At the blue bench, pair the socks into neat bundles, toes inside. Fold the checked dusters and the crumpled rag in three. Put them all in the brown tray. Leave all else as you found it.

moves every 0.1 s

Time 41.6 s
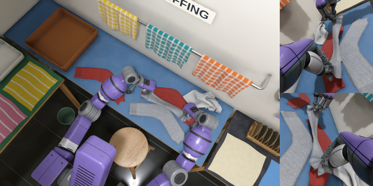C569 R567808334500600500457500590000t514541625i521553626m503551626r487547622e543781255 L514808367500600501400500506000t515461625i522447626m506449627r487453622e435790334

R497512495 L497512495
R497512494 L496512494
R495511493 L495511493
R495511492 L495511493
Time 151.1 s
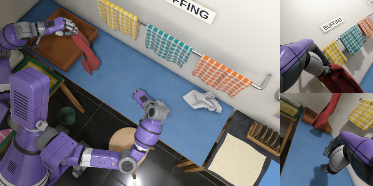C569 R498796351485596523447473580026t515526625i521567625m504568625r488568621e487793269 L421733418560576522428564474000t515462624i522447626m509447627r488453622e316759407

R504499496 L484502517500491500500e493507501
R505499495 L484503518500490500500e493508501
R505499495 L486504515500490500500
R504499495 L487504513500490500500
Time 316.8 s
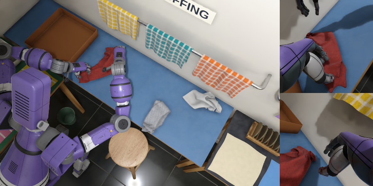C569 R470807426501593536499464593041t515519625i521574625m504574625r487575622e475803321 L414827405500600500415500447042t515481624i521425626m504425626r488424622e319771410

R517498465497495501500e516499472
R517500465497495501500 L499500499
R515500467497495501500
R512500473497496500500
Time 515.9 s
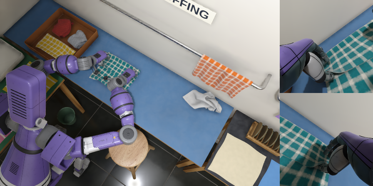C569 R486831402512598516558480579037t515521624i521573625m504573625r487572622e487791302 L445831430512598516442520421036t515480624i521428625m504430625r487428622e352807403

R498500497500501501500t500495500m500503500r501502499 L498500497t500503500i500496500m500495500
Ri500499500 L498500497
R498500498499500501500t500502500 L498500497499500501500t500499500i500501500
R498500497 L498500497t500499500i500501500
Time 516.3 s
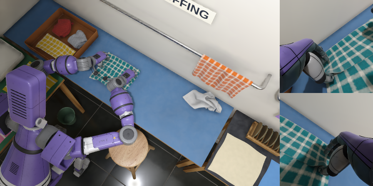C569 R485831401511598515559481579039t515520624i521574625m504574625r487574622e487791301 L445831429511598515442519421039t515480624i521427625m504427625r487427621e351807404

R498500497 L498500498
L499500498
hold
hold
hold
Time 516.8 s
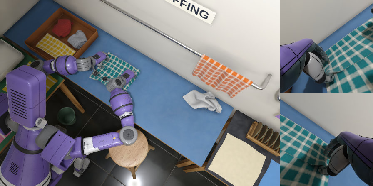C569 R485831400511598515559481579038t515520624i521574625m504574625r487574622e487791301 L444831428511598515442519421038t515480624i521427626m504427625r487427621e351807404

R498500496499500501500t500499500i500501500m500501500r500501500 L497500497499500501500t500501500i500499500m500499500r500499500
R495500491498500501500 L494500493498500502500
R493498488497500502500 L491499489497500502500
R492496487496499503500e502493493 L491497488496500502500
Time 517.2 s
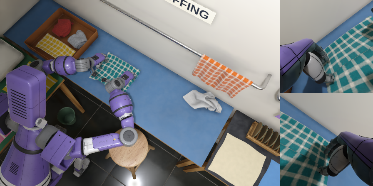C569 R483831397510599513559484579040t515520624i521574625m504575625r487575622e487791299 L442831425509599513441516421040t515481624i521426626m504426626r487426621e350808404

R494491489496500503500e501490497 L493492490496500503500
R496485493496500503500 L496485493496500503500
R500480500497500502500 L500480499497500502500
R503480504498500502500 L503479504498500502500
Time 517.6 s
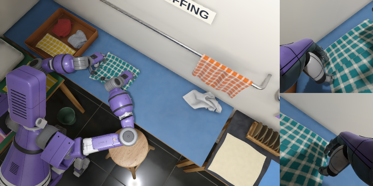C569 R481824394506600507559491580040t515519624i521574625m504575625r487575622e488787299 L440824423506600507441509420040t515481624i521426626m504426626r487426621e351805404

R504482507498500501500 L505482507498500502500
R506485509498500501500 L506485508498500501500
R507489511498500501500 L507489510498500501500
R508493511499500501500 L508493512
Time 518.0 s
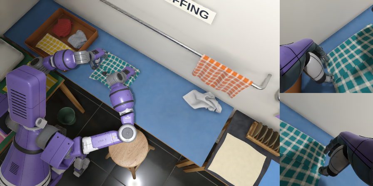C569 R484819398504600505560494580040t515519624i521574625m504575625r487575622e487784303 L443819426504600504441506420040t515481624i521426626m504426626r487426621e355800404

R509494514499500501500 L510494514499500501500e509488498
R510495515 L510495515
R511496516499500500500 L510496516
R511498515499500500500 L510498516499500500500
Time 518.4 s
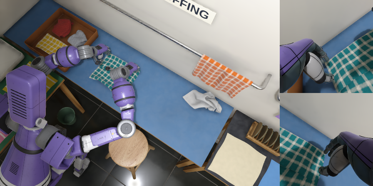C569 R487817403503600503560496580040t515519624i521574625m504575625r487575622e485783308 L446817431503600503441504420040t515481624i521426626m504426626r487426621e359795403

R509499514 L509499514
R507499511 L507499510
R504500506500500500500 L504500506
hold
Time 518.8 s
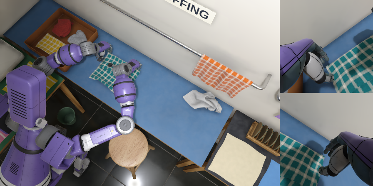C569 R490817408502600503560497580040t515519624i521574625m504575625r487575622e484783313 L449817436503600502440503420040t515481624i521426626m504426626r487426621e363793401

hold
L500500500
R501500500t500503500i500498500m500497500r500497500 L500500500500500501500t500497500i500503500m500503500r500503500
R503501503t500504500m500499500e499497502 L502501503t500496500m500502500
R505503507500499501500t501512498i500494499m500497499e498497505 L505503507t500489498i500506499m500503499
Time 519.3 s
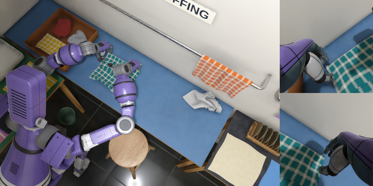C569 R491817408502600503560497580037t515522624i521573625m504573625r487573622e483783313 L450817436502600503440503420036t515479624i521428626m504428625r487428621e364793401

R507505511499499501500t500501500i500499500m500499500 L507505510500499500500t500499500i500502500m500501500
R509507513499499501500t500507499i500496500m500497500 L508507511500498500500i500499500
R508509513499498501500t499495501i500501501m500499501 L508508512500498500500
R508510511 L507510511500498501500
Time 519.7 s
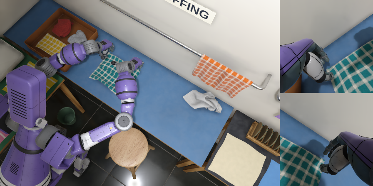C569 R494819413501600501558498581028t515527624i521570625m504571625r487572622e482783318 L452819440502600502442503419033t515476624i521429625m504428625r487429621e368792399

R507511509499499500500 L506510509
R506512508499499500500 L505511507500499501500
R504513507 L504513506499499500500
R504514505 L504515505
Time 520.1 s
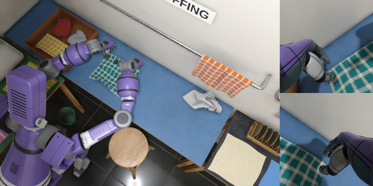C569 R496825416500600500557500582033t515523624i521571626m504571626r487572622e480785321 L455824444500600501443501418034t515477624i521428625m504428625r487429621e372792396

R503514504 L503515504499500500500
R502514503 L502514503e504500498
R501512502 L502512502e502498499
R501509501 L500508502e500499501
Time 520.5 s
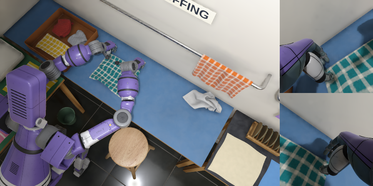C569 R497830418500600500557500582033t515523624i521571626m504571626r487572622e479788322 L456830445500600500443500418034t515477624i521428625m504428625r487429621e374792395

R500506500 L500505501
L500502501500500500500
hold
hold
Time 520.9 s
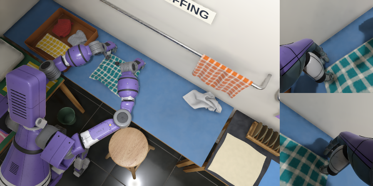C569 R497831418500600500557500582033t515523624i521571626m504571626r487572622e479788322 L456832446500600500443500418034t515477624i521428625m504428625r487429621e374792395

hold
R500501500 L500501500
R500502500 L500502500
R500503500 L500503500
R500503500 L500503500
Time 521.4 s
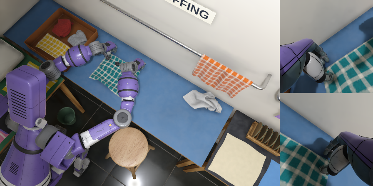C569 R497832418500600500557500582033t515523624i521571626m504571626r487572622e479789322 L456832446500600500443500418034t515477624i521428625m504428625r487429621e374793395

R500503500 L500503500
R500503500 L500503500
R500503500 L500504500
R500503500 L500504500
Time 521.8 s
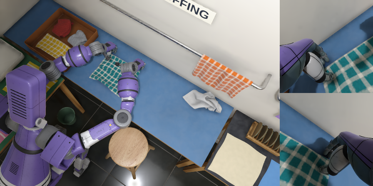C569 R497833418500600500557500582033t515523624i521571626m504571626r487572622e479789322 L456833446500600500443500418034t515477624i521428625m504428625r487429621e374793394

R500503500 L500503500
R500504500 L500503500
Rt501499500 L500504500
hold
Lt500501501
Lt500502501
Rt501502501i500496500m500496500r500497500 L500503500t500499501i500503500m500503500r500503500
